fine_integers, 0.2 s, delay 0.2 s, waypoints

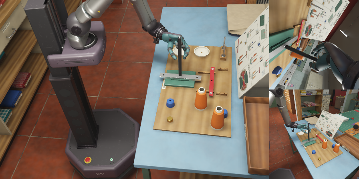R 530 -89 162, 14 -95 -29, 99 14 0, 30, tips 15 24 124, 24 69 126, 7 70 126, -10 40 63, -22 39 57. Base. Camera 465 -1248 1186, -10 68 -73, 99 3 -11
52970,-8939,16155,12965,14993,-9677,3031,1502,2418,12400,2382,6926,12558,664,6972,12564,-1014,4042,6308,-2154,3925,5687,0,0,0

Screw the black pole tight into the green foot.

52965,-8962,16152,12900,14927,-9748,3064,1516,2394,12403,2384,6991,12557,661,6982,12561,-1017,4042,6496,-2084,3941,5837,-9,30,-1
